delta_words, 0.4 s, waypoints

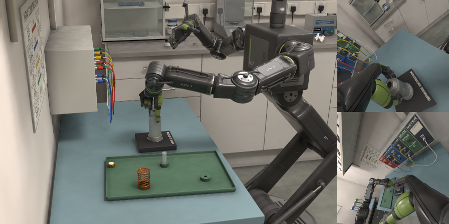R 72 374 1923, 30 6 -95, -92 28 -28, 96, tips 15 -12 123, 21 106 124, 4 106 125, -13 107 122, -28 104 102. L -49 602 1537, -1 100 -1, 21 -1 -98, 47, tips 18 -15 124, 24 -76 126, 5 -78 125, -10 -43 56, -22 -41 51. Base. Camera 1519, 0 36 93, 100 0 0

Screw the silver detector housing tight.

R right 1 tipaway 0 L away 1 ccw 34 open 10t498505500i500493500m501495500r500502505l501502505 B500500500
